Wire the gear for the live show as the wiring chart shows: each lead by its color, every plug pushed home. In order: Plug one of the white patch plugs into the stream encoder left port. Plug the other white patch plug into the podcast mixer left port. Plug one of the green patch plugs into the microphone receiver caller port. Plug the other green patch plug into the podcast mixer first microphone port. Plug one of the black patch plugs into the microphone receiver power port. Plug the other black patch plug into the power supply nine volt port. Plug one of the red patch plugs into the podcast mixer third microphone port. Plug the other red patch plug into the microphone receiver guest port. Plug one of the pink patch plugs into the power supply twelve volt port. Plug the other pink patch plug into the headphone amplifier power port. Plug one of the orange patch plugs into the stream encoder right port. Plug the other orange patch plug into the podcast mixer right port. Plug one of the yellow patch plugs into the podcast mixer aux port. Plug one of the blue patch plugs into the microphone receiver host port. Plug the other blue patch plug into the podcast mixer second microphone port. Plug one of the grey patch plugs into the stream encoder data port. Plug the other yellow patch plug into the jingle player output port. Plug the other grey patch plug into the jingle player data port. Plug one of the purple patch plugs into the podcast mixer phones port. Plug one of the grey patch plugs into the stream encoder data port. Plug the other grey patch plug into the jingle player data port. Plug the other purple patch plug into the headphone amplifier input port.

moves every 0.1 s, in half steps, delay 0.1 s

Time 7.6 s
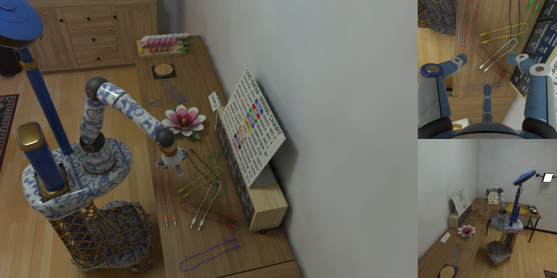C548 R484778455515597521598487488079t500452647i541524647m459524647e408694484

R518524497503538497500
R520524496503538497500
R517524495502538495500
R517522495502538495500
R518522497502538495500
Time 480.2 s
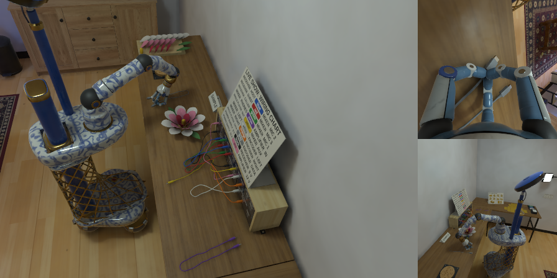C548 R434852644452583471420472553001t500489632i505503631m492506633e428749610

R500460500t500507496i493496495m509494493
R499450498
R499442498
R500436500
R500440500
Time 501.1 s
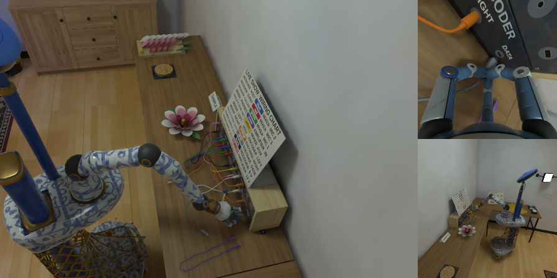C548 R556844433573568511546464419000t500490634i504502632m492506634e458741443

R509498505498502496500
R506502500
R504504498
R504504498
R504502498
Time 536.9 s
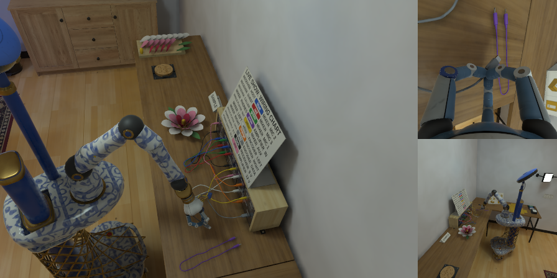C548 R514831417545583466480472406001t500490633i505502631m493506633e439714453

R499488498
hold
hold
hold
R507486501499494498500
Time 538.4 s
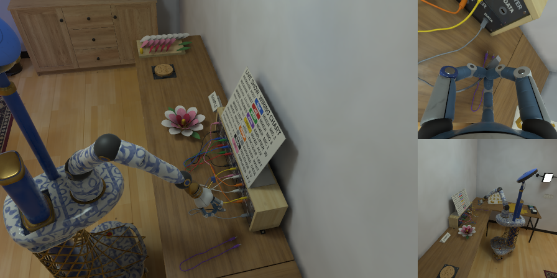C548 R530811423560580498532473409001t500490633i505502631m493506633e428711417

R551530513504462494500
R563538515504470494500
R570542516503478497500
R570542516504488498500
R565540516
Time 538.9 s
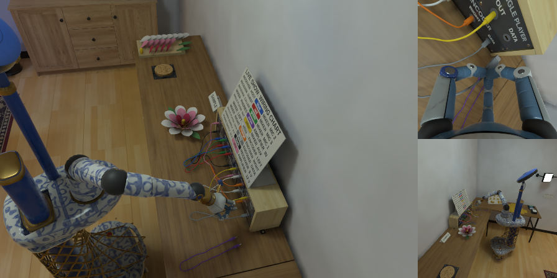C548 R546819427560578515553475419001t500490633i505502631m493507633e438734400

R552532515
R540524512499500498500
R522514506
hold
R500502500t500509494i492496494m510492492
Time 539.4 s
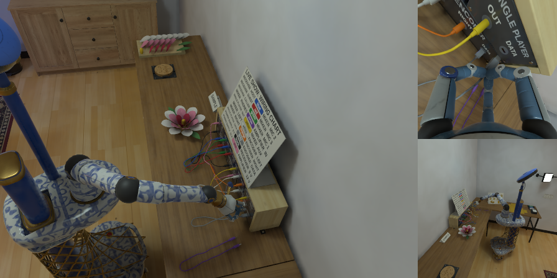C548 R555825429561578515553475419001t500490633i505502631m493507633e444743402

hold
hold
R503498503e504494509
R507496506499502498500e505492513
R508496508e505494513
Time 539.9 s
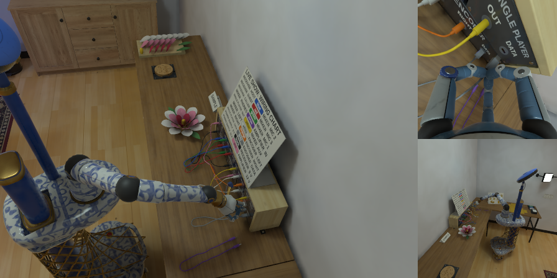C548 R556824430561578515552474419001t500490634i505502631m493507633e445742404

R507498506499502498500
R507496506499502498500
R508496508499502498500
R507496506499502498500
R507496506499502498500
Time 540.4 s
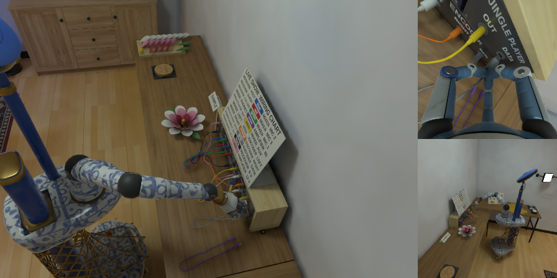C548 R558824431563577513550473418001t500490634i505502631m493507633e446741407

R505500502
R504502500
R504504498
R504504498
R504504498
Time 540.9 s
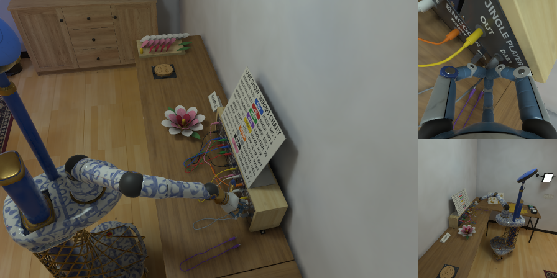C548 R559824431563577513550472418001t500490634i505502631m493507633e447742407

R504504498
R502504499
R502504499
R504504498
R504504498
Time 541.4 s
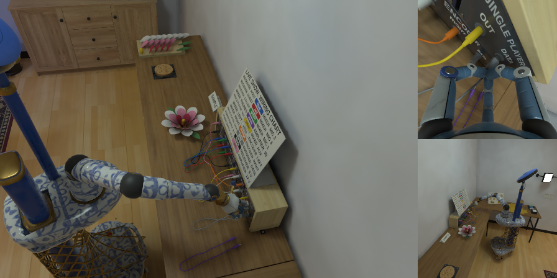C548 R560825431563577513550472418001t500490634i505502631m493507633e448743407

R500500500i491495493m511491491
Rt500510493i490495492m512491490
R501498502
hold
hold
hold
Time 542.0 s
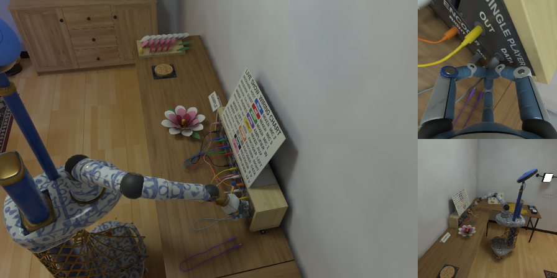C548 R560825431563577513550472418001t500490634i505502631m493507633e448743407

Rt500511492i489494491m512490489
R503500501t500512491i488494490m513490488
R505500502
R508500503504500500500
R510498502512500502500
R512500502514500503500
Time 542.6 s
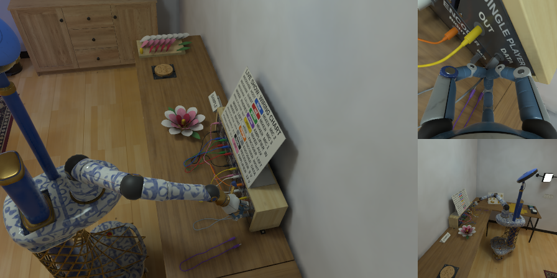C548 R560825431562577515550476417000t500490633i504502631m493507633e447746405

R513500501516500502500
R512500504504500500500
R512500508488500496500
R512500512478500494500
R513500514475500491500
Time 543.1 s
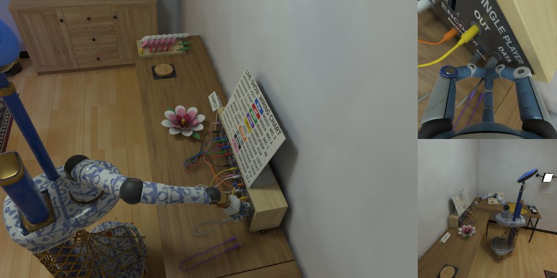C548 R560825430563577513550474417001t500490633i504502631m493507633e448745406

R514500513477500492500
R514500513481500495500
R516502513496500500500
R517502510514500503500
R519500505524500505500
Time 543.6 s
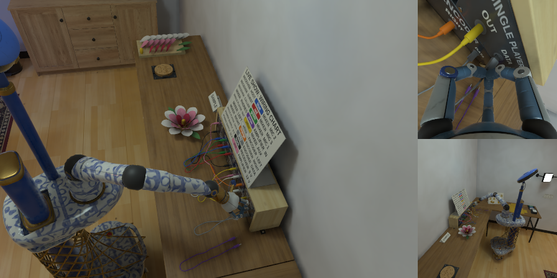C548 R560825431564576507549466420001t500490633i504502631m493507633e449741411

R519500505526498504500
R521500509
R521502513502500499500
R503502503500500500500
hold
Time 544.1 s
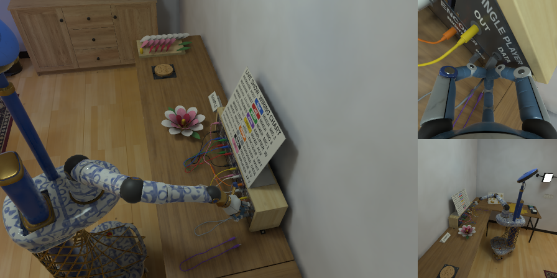C548 R560825430562577515550476417001t500490633i504502631m493507633e448747405

hold
hold
R506502504
hold
hold
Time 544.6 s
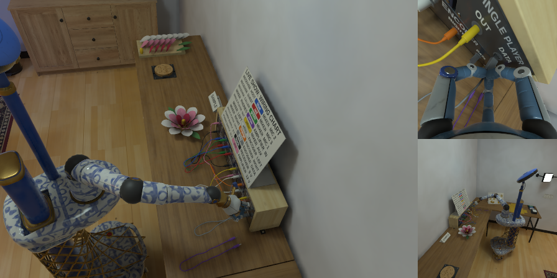C548 R560825430562577516551476417001t500490633i504502631m493507633e448747404

R497500503497500499500
R488500503495500498500
R480502500495500498500t500511493i489494492m512489489
R478500499495500498500t500509494i492496494m510491492
R484500498
